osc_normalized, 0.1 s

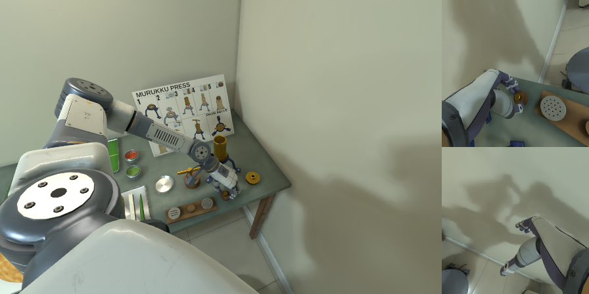R 290 -200 516, 0 0 -100, 87 -50 0, 96, tips 15 -12 123, 21 106 124, 4 106 125, -13 107 122, -28 104 102. L 405 261 29, 0 0 -100, -33 94 0, 29, tips 15 -25 124, 23 -69 125, 6 -69 125, -10 -40 66, -22 -39 59. Base. Head 39 47. Camera 112 50 684, 53 42 -74, 62 -78 0

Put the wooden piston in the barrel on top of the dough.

[0.000, 0.000, 0.000, 0.000, 0.000, 0.000, -1.00, 0.000, 0.000, 0.000, 0.000, 0.000, 0.000, 0.000, 0.000, 0.000, 0.000, 0.000, 0.000, 0.000, 0.000, 0.000, 0.000, 0.000, 0.000, 0.000, 0.000, 0.000, 0.57, 0.000, 0.000, 0.000, 0.000, 0.000, 0.000, 0.000, 0.000, 0.000, 0.000, 0.000, 0.000, 0.000, 0.000, 0.000, 0.000, 0.000, 0.000, 0.000, 0.000]
